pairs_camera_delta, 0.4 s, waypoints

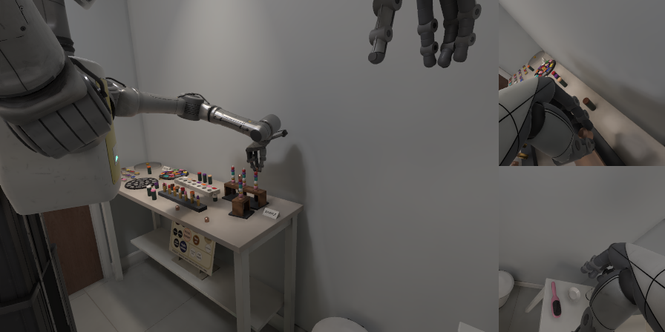R 199 -141 333, 2 96 27, 91 -13 40, 104, tips 9 -10 133, 25 112 135, 7 113 135, -11 113 131. L 39 10 1204, 4 96 28, 57 20 -79, 10, tips 16 -36 134, 26 -62 135, 6 -63 136, -11 -45 64. Base. Camera 1298, -2 -96 -27

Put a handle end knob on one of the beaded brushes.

R: position x=+0 y=+0 z=+0 rotation rx=+0.0 ry=+0.0 rz=-0.1 | L: position x=-89 y=-37 z=+21 rotation rx=-0.7 ry=-8.3 rz=-1.6 grip=-10 thumb thumb_x=+1 thumb_y=-5 thumb_z=-1 index index_x=+0 index_y=+3 index_z=-1 middle middle_x=+1 middle_y=+2 middle_z=-1 ring ring_x=+0 ring_y=+0 ring_z=+0 | base forward=+0 left=+0 turn_left=+0.0
